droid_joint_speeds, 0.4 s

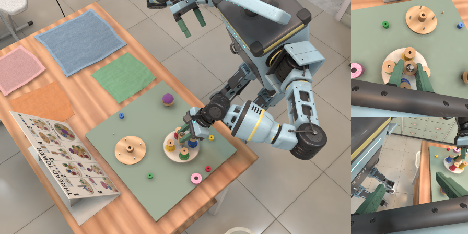R joints 101 32 -33 123 -61 89 -30, 326 -61 274, -21 74 -64, 83 48 28, 110. L joints 130 65 -95 118 -104 66 42, 552 284 122, 57 -15 -81, -25 -97 0, 26. Torso joints 416. Base. Camera 816 772 1202, -22 -46 -86, -90 43 0

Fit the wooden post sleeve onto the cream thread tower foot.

[0.00, 0.00, 0.00, 0.00, 0.00, 0.00, 0.00, 0.00, -0.15, 0.02, -0.04, 0.03, -0.16, -0.11, 0.06, 0.84, 0.000, 0.000, 0.000, 0.000]
